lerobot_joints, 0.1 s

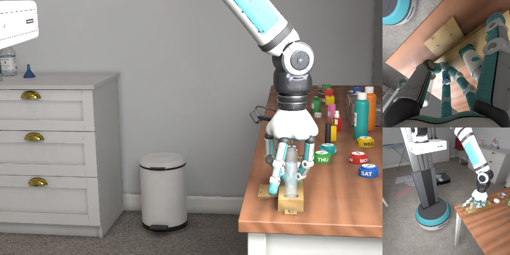R joints -11 75 65 0 41 22, 690 129 45, -1 0 -100, 98 -19 -1, 2, tips 0 -9 145, 103 -33 137, 6 8 146, -5 7 146, -102 -33 139. Torso joints 861. Base. Camera 478 -1100 433, 0 98 -22, 100 -1 -2
{"j1.pos": -11.5, "j2.pos": 75.1, "j3.pos": 64.5, "j4.pos": 0.2, "j5.pos": 40.5, "j6.pos": 22.4, "grip.pos": 1, "thumb_x.pos": 0.0, "thumb_y.pos": -9.2, "thumb_z.pos": 145.2, "index_x.pos": 102.6, "index_y.pos": -33.2, "index_z.pos": 137.5, "middle_x.pos": 5.8, "middle_y.pos": 7.9, "middle_z.pos": 146.4, "ring_x.pos": -4.7, "ring_y.pos": 6.5, "ring_z.pos": 145.5, "little_x.pos": -101.7, "little_y.pos": -32.7, "little_z.pos": 138.8, "t1.pos": 860.8, "forward.pos": 0.0, "left.pos": 0.0, "turn_left.pos": 0.0}

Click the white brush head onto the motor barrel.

{"j1.pos": -11.5, "j2.pos": 75.0, "j3.pos": 64.6, "j4.pos": 0.2, "j5.pos": 40.6, "j6.pos": 22.4, "grip.pos": 7, "thumb_x.pos": 0.0, "thumb_y.pos": 13.7, "thumb_z.pos": 128.4, "index_x.pos": 96.1, "index_y.pos": -31.2, "index_z.pos": 141.5, "middle_x.pos": -7.6, "middle_y.pos": -10.9, "middle_z.pos": 130.2, "ring_x.pos": 8.1, "ring_y.pos": -10.6, "ring_z.pos": 130.7, "little_x.pos": -99.8, "little_y.pos": -32.1, "little_z.pos": 140.5, "t1.pos": 860.8, "forward.pos": -0.2, "left.pos": 0.0, "turn_left.pos": 0.0}
